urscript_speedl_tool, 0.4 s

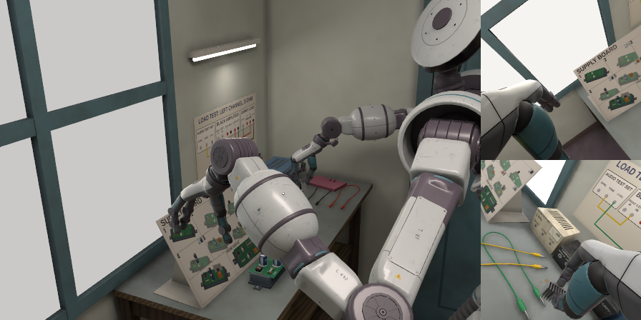R 239 760 1958, -1 100 0, -100 -1 0, 4, tips 22 41 153, 25 75 154, 9 56 79. L -112 563 1122, 0 100 0, 85 0 -53, 119, tips 21 14 152, 30 -130 154, 6 -130 154. Base. Camera 905, -1 32 95, 100 3 0

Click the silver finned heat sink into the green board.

speedl(in_tool([0.163, 0.072, 0.002, 0.02, 0.04, -1.12]), a=5) # right
rq_move(255) # right
set_thumb([0.000, 0.000, 0.000]) # right
set_index([0.000, 0.000, 0.000]) # right
set_middle([0.000, 0.000, 0.000]) # right
speedl(in_tool([0.000, 0.000, 0.000, 0.00, 0.00, 0.00]), a=5) # left
rq_move(0) # left
set_thumb([0.000, 0.000, 0.000]) # left
set_index([0.000, 0.000, 0.000]) # left
set_middle([0.000, 0.000, 0.000]) # left
set_base([0.000, 0.000, 0.000])
